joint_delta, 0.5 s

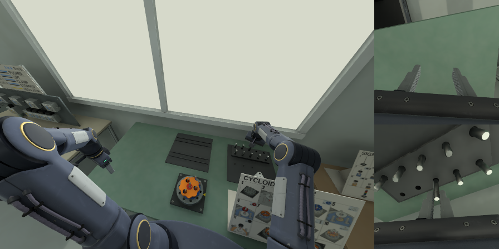R joints 1 66 -8 46 -21 52 26, 719 -271 84, 27 -10 -96, 37 93 1, 11. L joints 23 7 -27 108 -13 51 -58, 278 500 182, 0 0 -100, 26 97 0, 60. Torso joints 589. Base. Camera 56 22 761, 73 19 -65, 25 -97 0

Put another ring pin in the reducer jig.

R416382481642489503559489 B500500500
